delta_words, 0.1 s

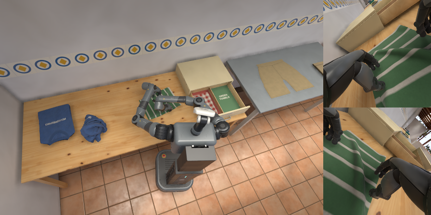R 160 1542 846, -2 100 3, 87 0 50, 48, tips 17 14 124, 26 79 124, 6 79 125, -15 79 121. L 70 1543 1015, 2 100 -2, -87 0 -50, 48, tips 17 -15 123, 26 -79 125, 6 -79 125, -15 -79 121. Base. Camera 2379, 7 87 49, 100 -8 0

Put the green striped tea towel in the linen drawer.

R down 3 away 1 open 1t500500500i500500500m500501499r500500500 L down 3 away 1 open 1t500500500i500500500m500500500r500500500
